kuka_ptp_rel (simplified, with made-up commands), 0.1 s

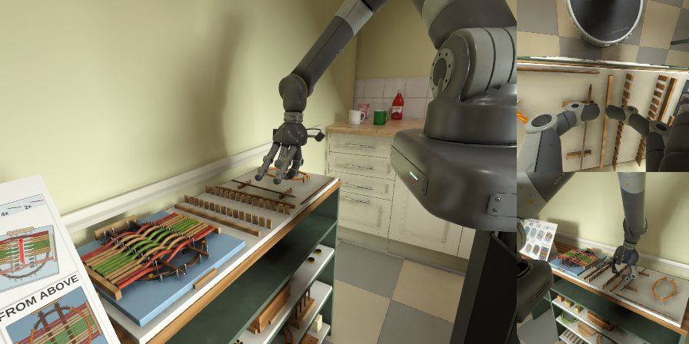R joints 85 44 44 116 -43 45 -103, 396 -310 98, 7 18 -98, 36 91 19, 9, tips 0 -17 158, 30 125 157, 0 15 160, -30 125 157. Torso joints 839. Base. Camera 309 518 390, 20 -93 -31, -98 -20 -4

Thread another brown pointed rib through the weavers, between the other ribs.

PTP_REL {A1 -0.41, A2 1.52, A3 -1.23, A4 -0.83, A5 -0.62, A6 -0.85, A7 -0.08}
GRIP(9.5)
